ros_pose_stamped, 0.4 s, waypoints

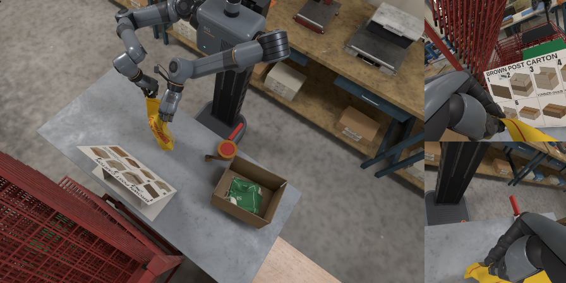R 476 -153 300, 19 -14 -97, -63 74 -23, 0, tips 11 40 123, 23 45 123, 6 53 126, -13 47 121. L 556 18 373, 18 -12 -98, -90 -43 -11, 0, tips 16 -40 124, 24 -50 125, 6 -48 125, -13 -48 121. Base. Camera 907 447 1299, -37 -19 -91, -58 81 7
right_pose: {position: {x: 0.4762, y: -0.1533, z: 0.3002}, orientation: {x: -0.346, y: 0.931, z: -0.100, w: 0.065}}
right_gripper: {position: 0.0000}
right_thumb: {thumb_x: 0.0114, thumb_y: 0.0400, thumb_z: 0.1235}
right_index: {index_x: 0.0233, index_y: 0.0447, index_z: 0.1228}
right_middle: {middle_x: 0.0056, middle_y: 0.0532, middle_z: 0.1263}
right_ring: {ring_x: -0.0126, ring_y: 0.0473, ring_z: 0.1211}
left_pose: {position: {x: 0.5560, y: 0.0181, z: 0.3731}, orientation: {x: 0.838, y: -0.534, z: 0.110, w: 0.004}}
left_gripper: {position: 0.0000}
left_thumb: {thumb_x: 0.0159, thumb_y: -0.0397, thumb_z: 0.1241}
left_index: {index_x: 0.0237, index_y: -0.0500, index_z: 0.1247}
left_middle: {middle_x: 0.0056, middle_y: -0.0478, middle_z: 0.1249}
left_ring: {ring_x: -0.0126, ring_y: -0.0476, ring_z: 0.1210}
base: {forward: 0.0000, left: 0.0000, turn_left: 0.000}

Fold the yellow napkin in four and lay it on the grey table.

right_pose: {position: {x: 0.4804, y: -0.1661, z: 0.3124}, orientation: {x: -0.444, y: 0.889, z: -0.087, w: 0.071}}
right_thumb: {thumb_x: 0.0202, thumb_y: 0.0673, thumb_z: 0.1113}
right_index: {index_x: 0.0229, index_y: 0.0350, index_z: 0.1182}
right_middle: {middle_x: 0.0056, middle_y: 0.0414, middle_z: 0.1205}
right_ring: {ring_x: -0.0121, ring_y: 0.0473, ring_z: 0.1211}
left_pose: {position: {x: 0.5410, y: 0.0278, z: 0.3613}, orientation: {x: 0.777, y: -0.623, z: 0.086, w: -0.013}}
left_thumb: {thumb_x: 0.0206, thumb_y: -0.0679, thumb_z: 0.1116}
left_index: {index_x: 0.0228, index_y: -0.0330, index_z: 0.1181}
left_middle: {middle_x: 0.0056, middle_y: -0.0397, middle_z: 0.1209}
left_ring: {ring_x: -0.0131, ring_y: -0.0481, ring_z: 0.1209}
